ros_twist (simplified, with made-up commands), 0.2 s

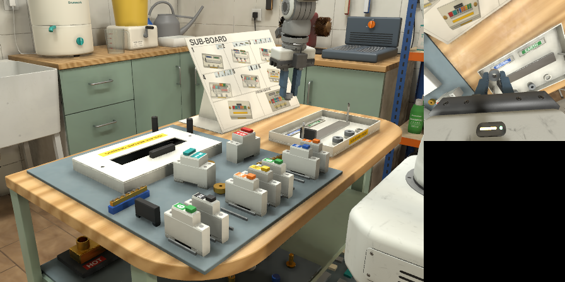R 538 -279 130, 9 -4 -100, -46 -89 0, 25. Base. Camera -10 674 373, 62 -71 -34, -76 -65 -1

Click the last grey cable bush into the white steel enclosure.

twist: {linear: {x: -0.175, y: -0.165, z: -0.001}, angular: {x: -0.04, y: -0.02, z: 0.20}}
gripper: {position: 0.000}
cmd_vel: {linear: {x: 0.000, y: 0.000}, angular: {z: 0.00}}
